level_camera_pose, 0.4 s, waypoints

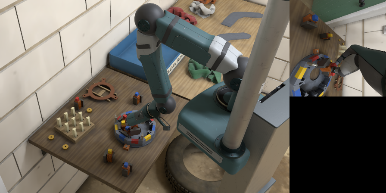R 6 1077 976, -7 83 55, -96 9 -25, 2, tips 17 34 124, 16 58 125, 7 45 63. Base. Camera 1214, 3 68 73, 100 -5 0
R502769494493583555404509475002t500500500i500500500m500500500 B500500500

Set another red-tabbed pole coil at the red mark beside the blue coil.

R502769495505592539401508494000t499512496i502487495m500499501
